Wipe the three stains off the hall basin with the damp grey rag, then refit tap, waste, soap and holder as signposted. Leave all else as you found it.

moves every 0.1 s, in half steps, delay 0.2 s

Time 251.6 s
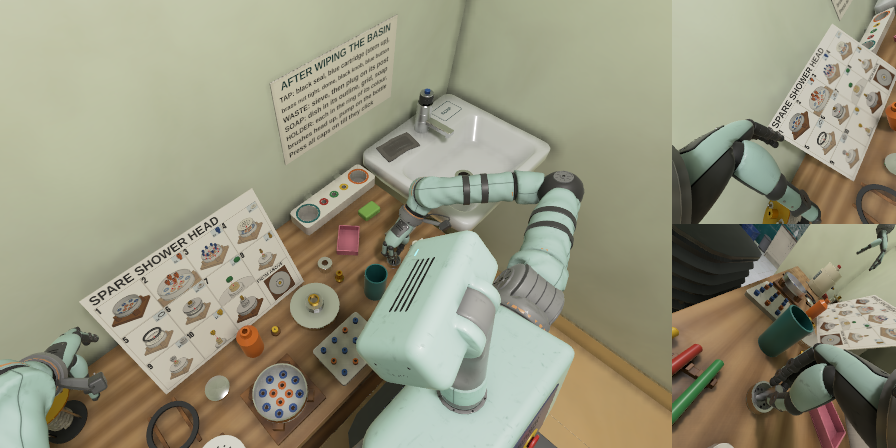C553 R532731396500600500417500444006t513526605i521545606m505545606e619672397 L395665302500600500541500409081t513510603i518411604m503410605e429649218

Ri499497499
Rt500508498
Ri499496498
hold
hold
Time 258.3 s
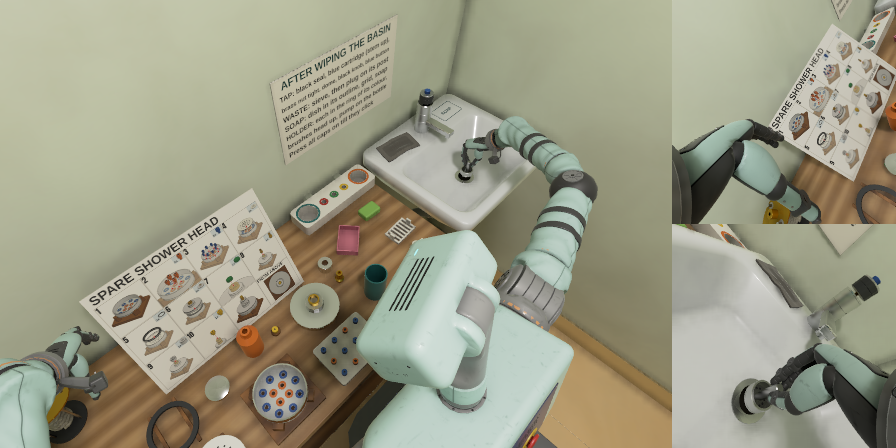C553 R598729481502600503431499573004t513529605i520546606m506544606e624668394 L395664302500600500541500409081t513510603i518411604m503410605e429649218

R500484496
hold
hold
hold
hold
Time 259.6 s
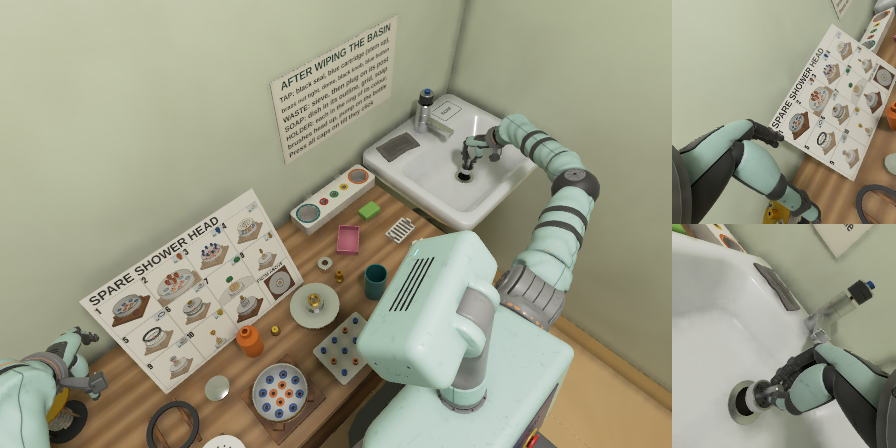C553 R598730481502600503431499573004t512528605i520546605m505544606e624669394 L395665302500600500541500409081t513510603i518411604m503410605e429649218

R502516496
R502512496
R500506498
Rt501507498m500497499
hold
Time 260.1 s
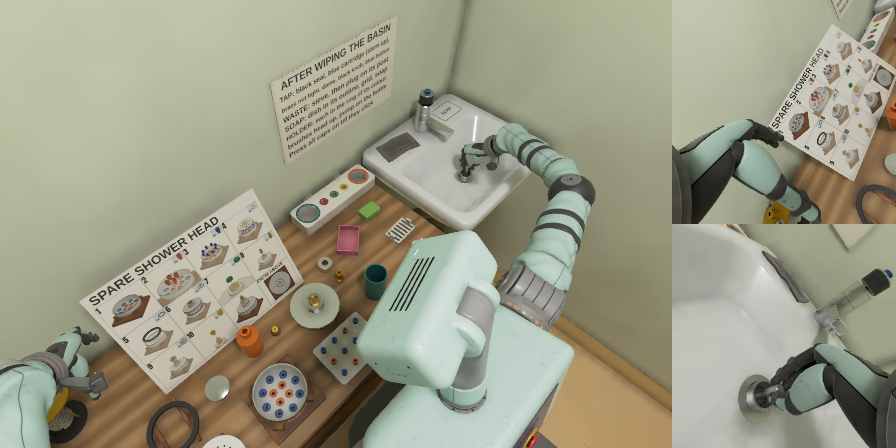C553 R598737481502600504431498573004t512528605i520546605m505544606e624673394 L395664302500600500541500409081t513510603i518411604m503410605e429649218

hold
R500508496
R500520496
R502520498
R500512498
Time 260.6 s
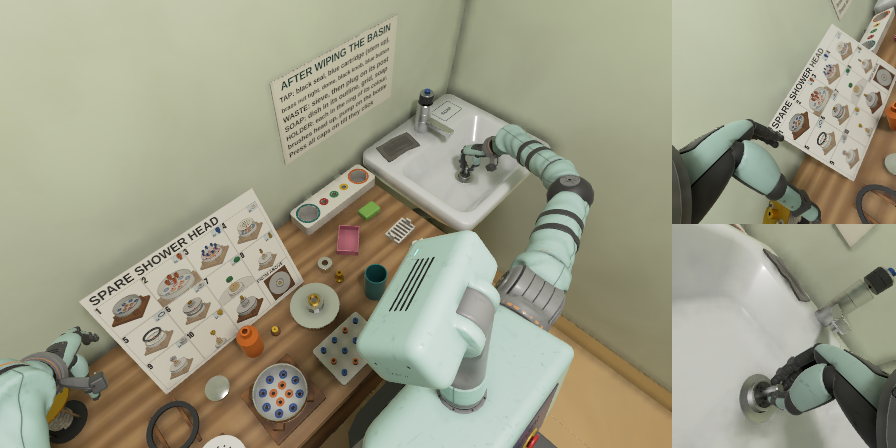C553 R598738481502600504431498573004t513528605i520546605m505544606e623674395 L395664302500600500541500409081t513510603i518411604m503410605e429649218

R500504498
hold
hold
hold
hold
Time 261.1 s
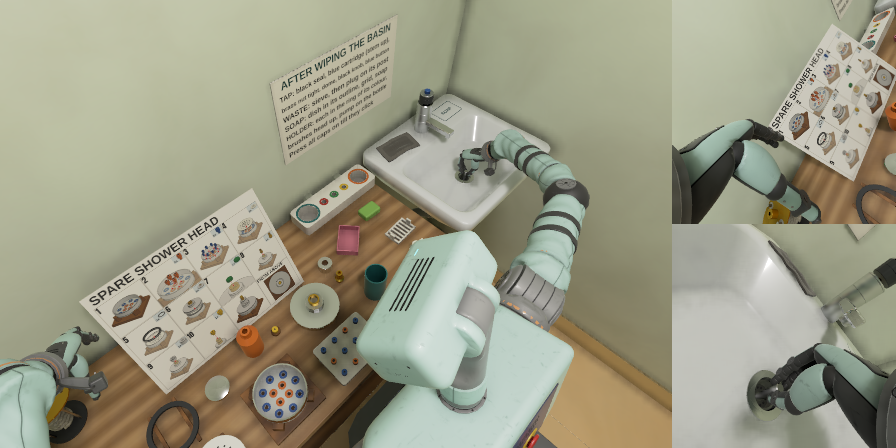C553 R598741481502600504431498573005t513528605i520547605m505544606e623676395 L395665302500600500541500409081t513510603i518411604m503410605e429649218

hold
Rt501504499i499498499m500499499
Rt500501500i500499500m500499500
Rt500499500i500501500m500501500
Rt500498500i500502500m500502500
Rt500498500i500502500m500503500
Rt500497500i500503500m500503500
Rt500493500i500508500m500512500
Rt500495500
Rt500498500m500508499
Rm500502499
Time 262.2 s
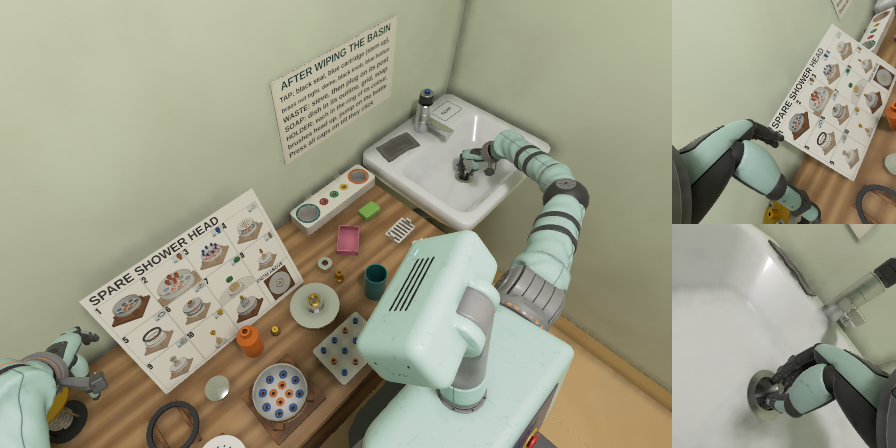C553 R598741481502600504431498573018t513523605i520553605m505552606e623676395 L395664302500600500541500409081t513510603i518411604m503410605e429649218

hold
hold
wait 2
R500474496t500495500i500505500m500505500
R494450494t500490500i500510500m500511500
R477438479500496500500t500485500i500515500m500515500
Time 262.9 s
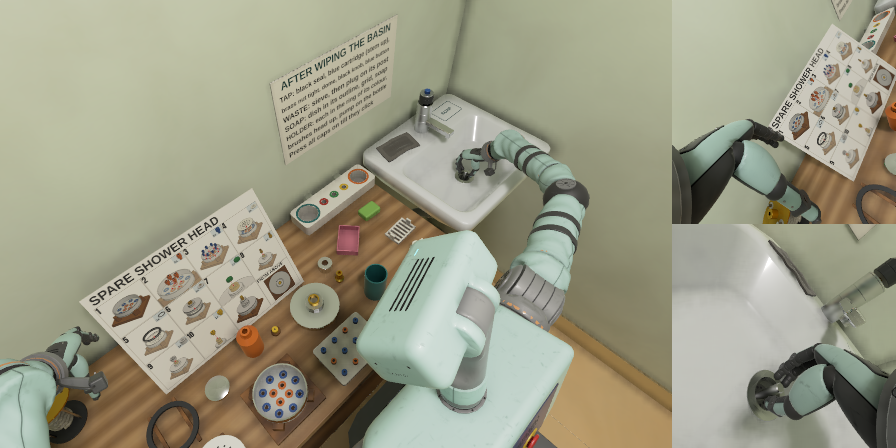C553 R598740481502600504431498573024t513521605i520558605m505557605e623675395 L395665302500600500541500409081t513510603i518411604m503410605e429649218

R456434464500492500500t500482500i500517500m500517500
R436432451498488500500t500481500i500518500m500518500
R421432440498484500500t500484499i499513500m500516500
R415436436498484502500i500510499
R411438434498484502500
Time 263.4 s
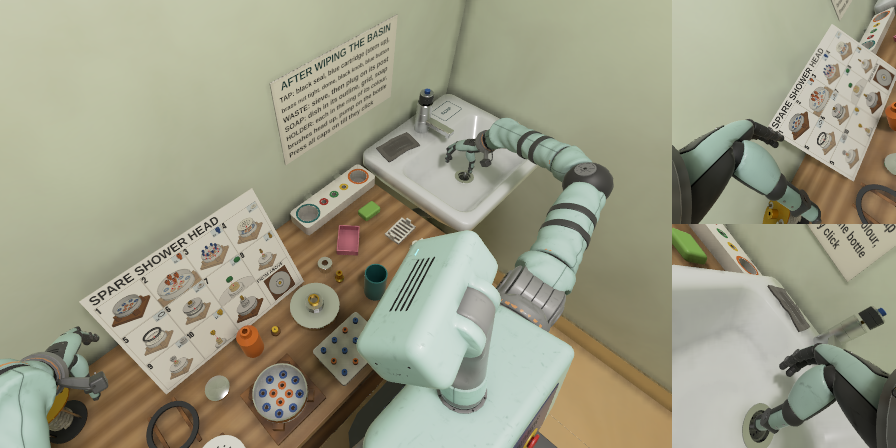C553 R584723471503600504425499567074t513496605i520583606m505583605e626656391 L395664302500600500541500409081t513510603i518411604m503410605e428649218

R411442434496484502500
R411444432496484502500
R409444432498484502500t500499500
R409444434498482502500
R409444434498482502500
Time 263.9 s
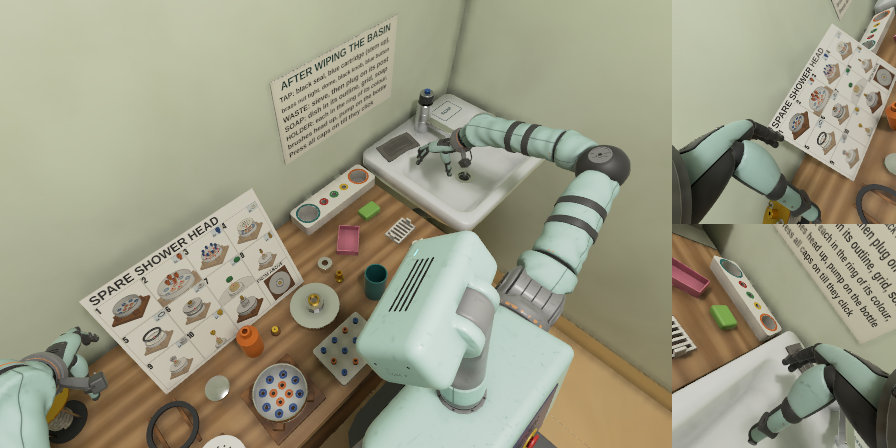C553 R561709455502600503417500556081t513492604i520587605m505587605e625645388 L395665302500600500541500409081t513510603i518411604m503410605e428649218

R411446432498484502500e491544526
R411448430498486502500e481552533
R409450428498486502500e466556541
R409456426498486502500
R409460424498488502500
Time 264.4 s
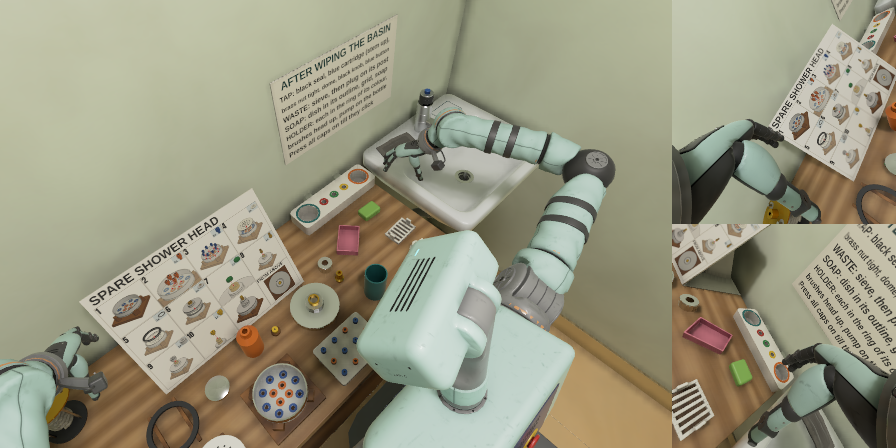C553 R533694435501600501409500542081t513491604i520587605m505587605e621654394 L395665302500600500541500409081t513510603i518411604m503410605e429649218

R411466420498488502500
R414468416500490502500
R414472412500492500500
R414476410498492500500
R416480410498494502500
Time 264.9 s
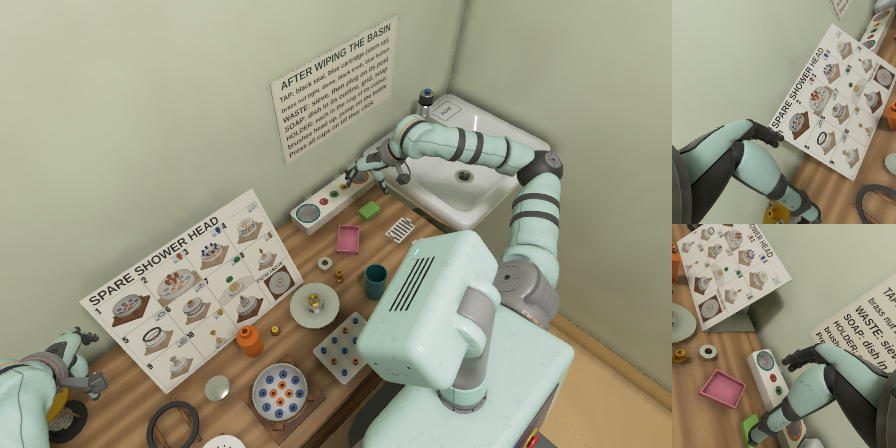C553 R508686413501600501406501533081t513492604i520587605m505587605e601663405 L395665302500600500541500409081t513510603i518411604m503410605e429649218

R418486408498494502500
R418490404
R420492402500498502500
R422496402500498502500
R424500401e387496479
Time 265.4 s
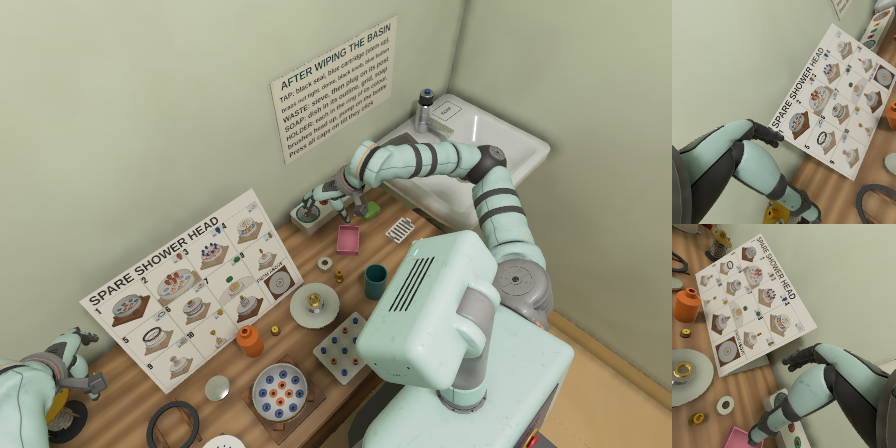C553 R484683387501600500404501529081t513492604i520587605m505587605e572661408 L394665302500600500541500409081t513510603i518411604m503410605e429649218

R426502401e389498471
R426504403e394494461
R426504403e396492451
R424502401e400492442
R424504403e403500432
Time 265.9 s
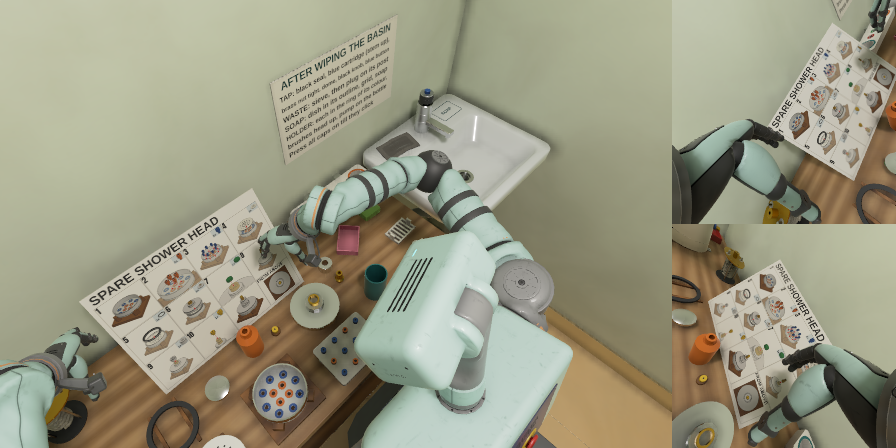C553 R465684363501600501404501528081t513492604i520587605m505587605e547658402 L394665302500600500541500409081t513510603i518411604m503410605e429649218

R426508403e411502426
R428518403
R428526405
R430540411
R434554417
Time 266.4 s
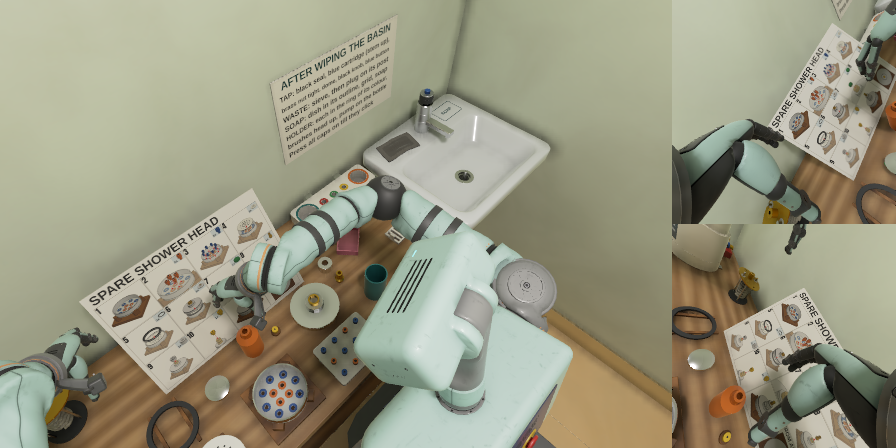C553 R441688333501600501404501529081t513492604i520587605m505587605e517657377 L394665302500600500541500409081t513510603i518411604m503410605e429649218

R443574427
R453590440
R466604456e480546443
R479608473e488522459
R491592488e493514474
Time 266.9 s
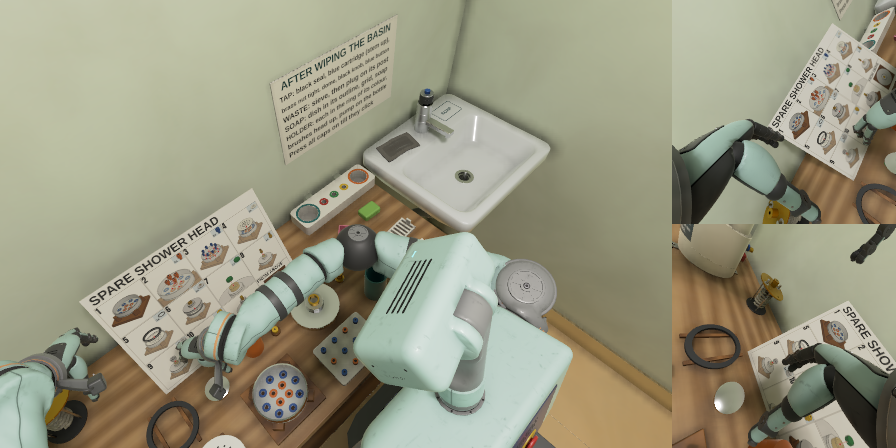C553 R427707314501600501404501528081t513492604i520587605m505587605e506665358 L394665302500600500541500409081t513510603i518411604m503410605e429649218

R498572498e499526486
R502544502
R504526504
R504510502
hold
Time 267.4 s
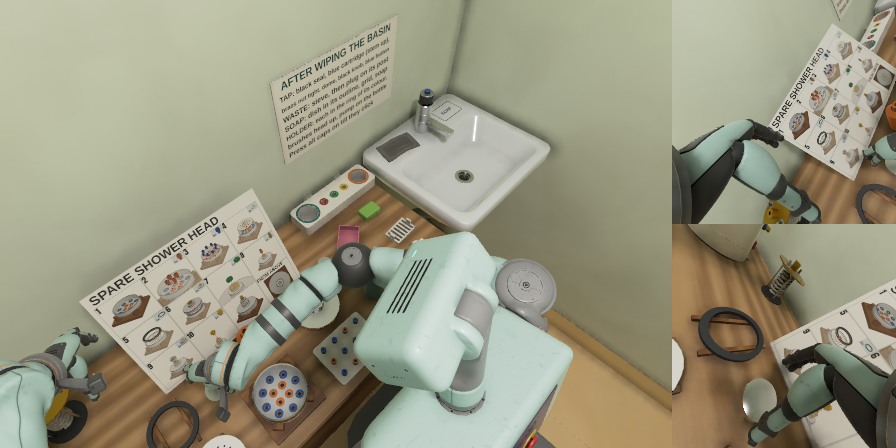C553 R424728312500600500404500528081t513492604i520587605m505587605e505672352 L394665302500600500541500409081t513510603i518411604m503410605e429649218

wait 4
R504496502
hold
hold
R506512502t500502500i500496500m500498500e500500498
R506526502t500504501i500494501m500495500e500506496
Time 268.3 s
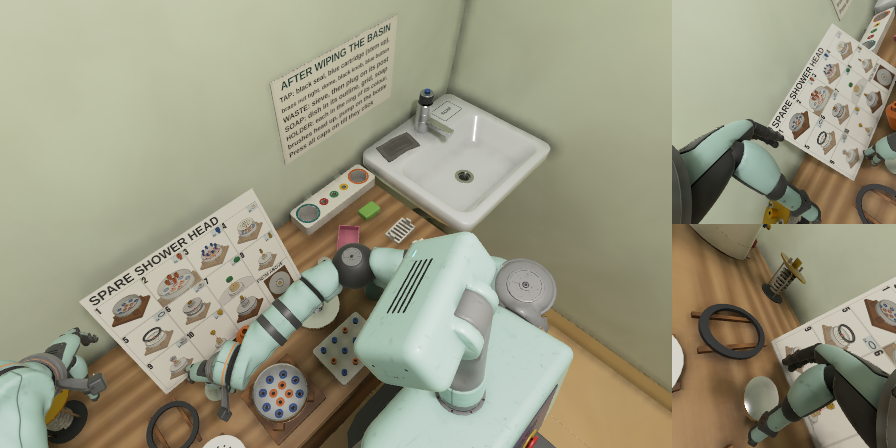C553 R424729312500600500404500528081t513492604i520587605m505587605e505672352 L394665302500600500541500409081t513510603i518411604m503410605e429649218

R504528502i500494500m500495500
R504526500i500495500m500495500
R504518500t500503500i500496500m500495500
R504510500t500503500i500495500m500495500
R504504500i500495500m500495500
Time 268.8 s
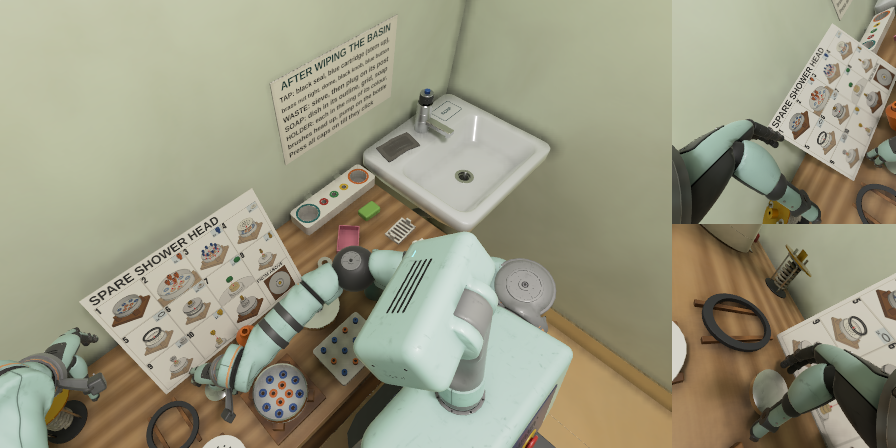C553 R425735312500600500404500528073t513495605i520580605m505582605e505674351 L394665302500600500541500409081t513510603i518411604m503410605e429649218

Rt500503499i500495500m500495500
Ri500495500m500495500
Rt500503500i500495500m500495500
Rt500505500i500495500m500495500
Rt500506500i500495500m500495500
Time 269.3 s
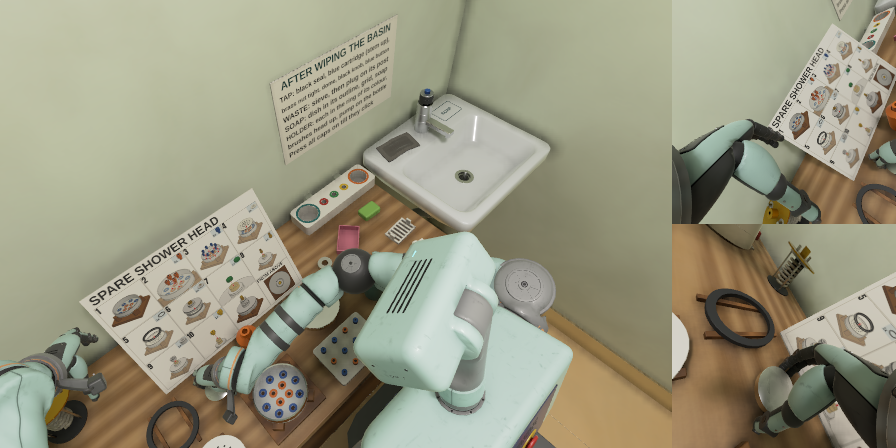C553 R425737312500600500404500528061t513500604i520573605m505575605e505675351 L394665302500600500541500409081t513510603i518411604m503410605e429649218

Ri500495500m500495500
Rt500499500i499500500m500495500
Rt500501500m501500500
Rt500510500i499497499m500498499
Rt501518499i500492499m500495499
